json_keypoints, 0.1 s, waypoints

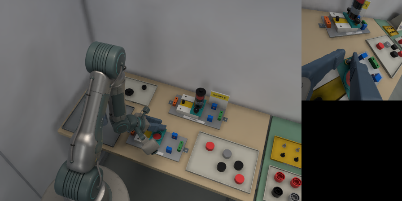R 502 -34 63, 64 -47 -61, -49 -86 16, 20. Base. Camera -148 -421 1261, 50 35 -79, 55 -84 -2
{"arm": {"points": [426.1, 22.9, 135.6, 512.0, -17.0, 59.3, 492.7, -51.1, 65.7]}, "base": [0.0, 0.0, 0.000]}

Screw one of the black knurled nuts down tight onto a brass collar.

{"arm": {"points": [425.4, 21.4, 150.0, 511.5, -18.4, 73.8, 492.1, -52.5, 80.2]}, "base": [1.0, 0.6, 0.000]}
